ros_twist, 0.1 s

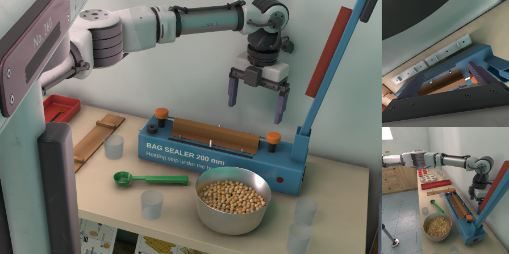R 752 -448 127, 1 0 -100, -53 -85 0, 107. Base. Camera -300 -310 710, 85 0 -52, 4 -100 7

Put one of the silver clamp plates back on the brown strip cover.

twist: {linear: {x: 0.029, y: -0.048, z: -0.069}, angular: {x: -0.02, y: 0.00, z: 0.73}}
gripper: {position: 0.107}
cmd_vel: {linear: {x: 0.000, y: 0.000}, angular: {z: 0.00}}
